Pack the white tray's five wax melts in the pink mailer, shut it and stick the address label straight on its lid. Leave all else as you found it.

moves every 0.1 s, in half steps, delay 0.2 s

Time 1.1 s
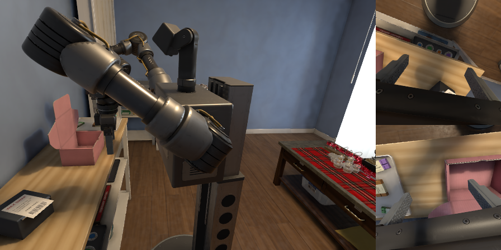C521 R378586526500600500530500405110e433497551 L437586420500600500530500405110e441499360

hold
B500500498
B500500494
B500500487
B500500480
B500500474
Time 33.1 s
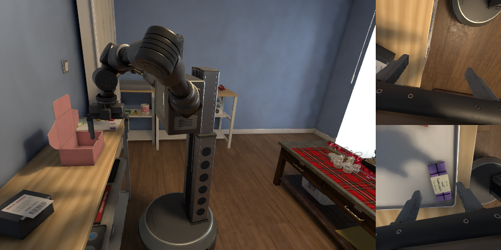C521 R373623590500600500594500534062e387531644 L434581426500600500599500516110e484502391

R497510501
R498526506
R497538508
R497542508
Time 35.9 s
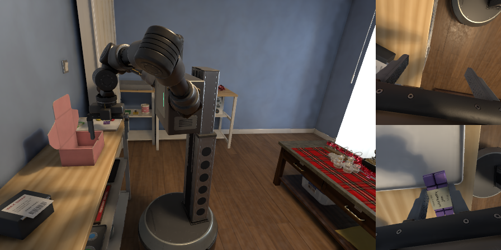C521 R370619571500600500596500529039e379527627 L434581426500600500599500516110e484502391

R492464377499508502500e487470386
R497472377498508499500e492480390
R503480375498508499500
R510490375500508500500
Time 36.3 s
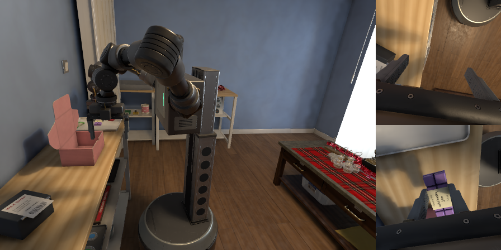C521 R369611546500600501597500524039e374520603 L434581426500600500599500516110e484502391

R515496377499508502500
R516500375497506501500
R514500376e524506382
R510502375e534506377
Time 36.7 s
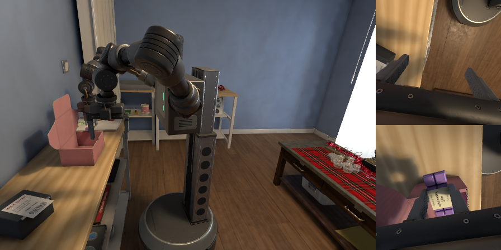C521 R371608516500600501599500517039e375520571 L434581426500600500599500516110e484502391

R508510380
R505546407
R502582442
R498592474
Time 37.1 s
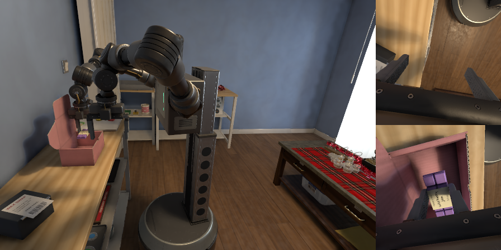C521 R373609493501600500599499516039e381522552 L434581426500600500599500516110e484502391

R498582493
R497562503
R499546502
R499526502
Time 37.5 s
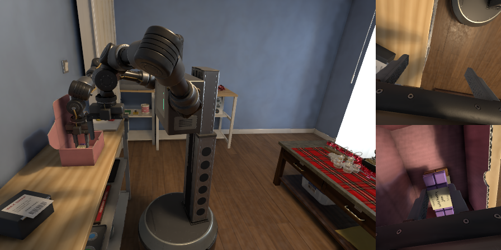C521 R373626485500600500599500516039e381534542 L434581426500600500599500516110e484502391

hold
hold
hold
hold
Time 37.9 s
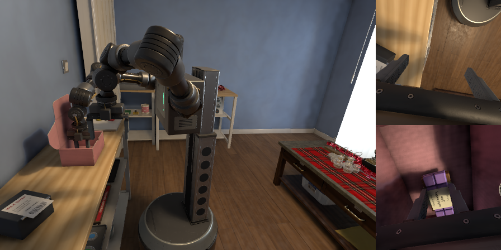C521 R373632485500600500599500516039e381539542 L434581426500600500599500516110e484502391

R500500500500500500517
hold
hold
hold
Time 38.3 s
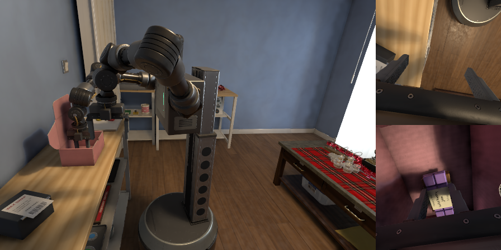C521 R373633485500600500599500516050e381539542 L434581426500600500599500516110e484502391

hold
hold
R500484500
R500454500e508462503
R499420502
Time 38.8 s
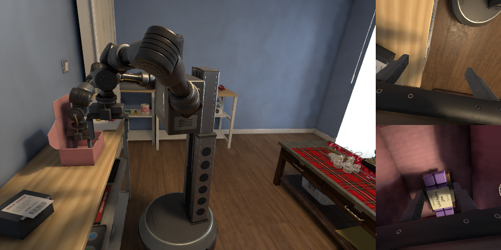C521 R373632485500600500599500517056e381538542 L434581426500600500599500516110e484502391

R500394506
R499400534
R496434577
R493470611e467464607
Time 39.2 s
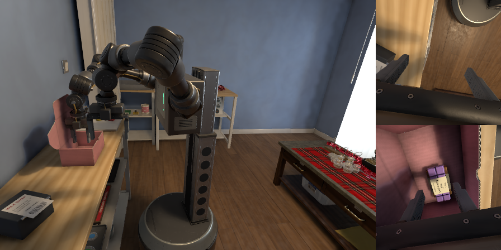C521 R373615486500600500599500517056e382528544 L434581426500600500599500516110e484502391

R490490627
R488498631501502498500
R487500628501506498500
R479502626503508499500
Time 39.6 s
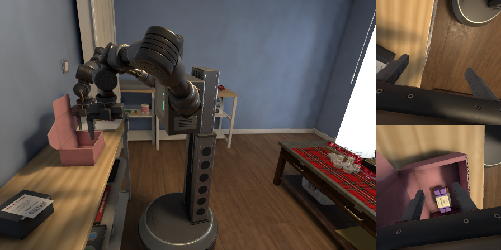C521 R371608509500600499599501516056e377520565 L434581426500600500599500516110e484502391

R471506627503510499500e493500616
R455512618500512500500e500504609
R435518607500512500500
R421522598503512499500
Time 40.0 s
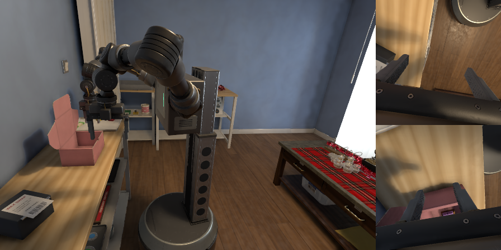C521 R365609538500600500600500509056e373520596 L434581426500600500599500516110e484502391

R417524593503510499500
R413526591502510501500
R413526591499510502500e503518541
R413524591499512502500
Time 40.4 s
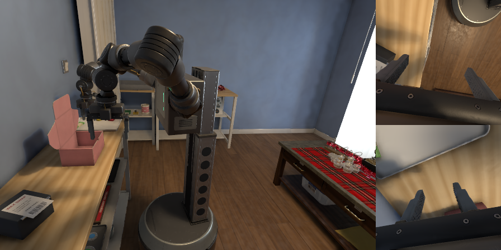C521 R350614556501600500600499502056e373524607 L434581426500600500599500516110e484502391

R413524591501512503500
R414524589502510501500
R412524589502510501500
R419522581501510503500
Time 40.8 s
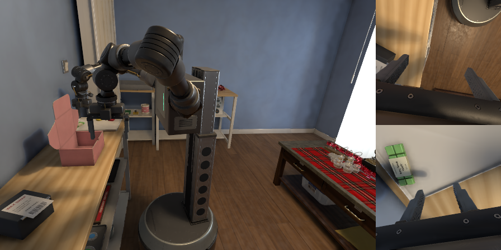C521 R329619577501600500600499493056e373530615 L434581426500600500599500516110e484502391

R434518567501508503500
R455512546499506502500
R479504518
hold
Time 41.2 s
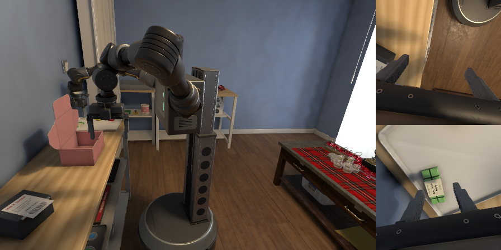C521 R316623592501600500599499487056e371536613 L434581426500600500599500516110e484502391

R499500497
hold
hold
R500516487
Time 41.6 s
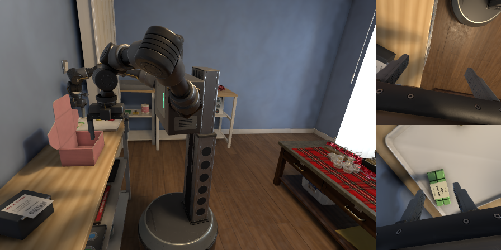C521 R315623592500600500599500487056e371536612 L434581426500600500599500516110e484502391

R501530477500498500500
R501540477
R499542483e491538489
R499542491
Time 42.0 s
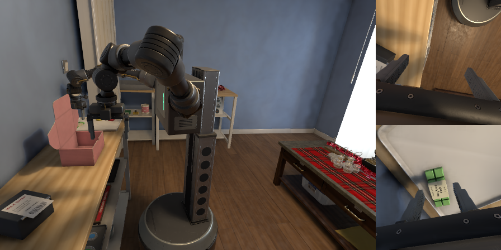C521 R315629589500600500599500488056e370539610 L434581426500600500599500516110e484502391

R501536498
R500520500
hold
hold
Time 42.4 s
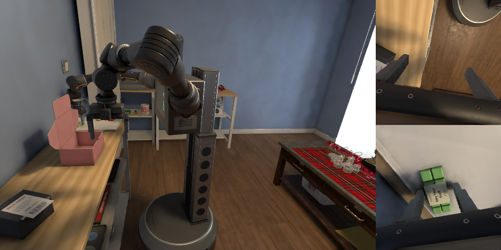C521 R315636588500600500599500488056e369545609 L434581426500600500599500516110e484502391

hold
R500500500500500500460
R500500500500500500460
R500500500500500500460
hold
